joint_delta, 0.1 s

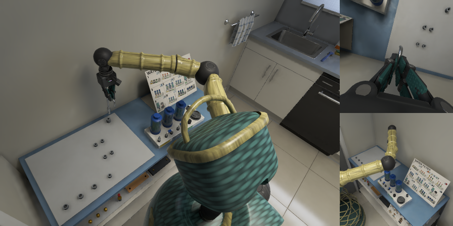R joints 104 19 86 85 104 93 -130, 784 67 262, -1 0 -100, -27 96 0, 8. Torso joints 555. Camera -1 203 986, 56 -39 -73, -46 -88 11

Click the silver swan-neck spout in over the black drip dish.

R525533510517520523493492
